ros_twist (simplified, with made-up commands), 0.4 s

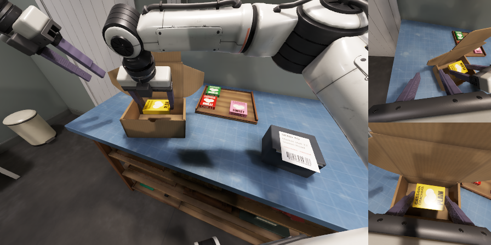R 550 -5 99, 45 -11 -88, -24 -97 -1, 96. L 614 185 204, 34 -46 -82, -47 -84 28, 62. Base. Head -13 41. Camera 152 -18 352, 73 -16 -66, -22 -98 0

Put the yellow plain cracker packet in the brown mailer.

right_twist: {linear: {x: 0.014, y: 0.006, z: -0.152}, angular: {x: 0.00, y: 0.00, z: 0.00}}
right_gripper: {position: 0.092}
left_twist: {linear: {x: 0.001, y: -0.003, z: 0.001}, angular: {x: -0.01, y: 0.01, z: -0.01}}
left_gripper: {position: 0.062}
cmd_vel: {linear: {x: 0.000, y: 0.000}, angular: {z: 0.000}}
head: {pan: 0.00, tilt: 0.00}
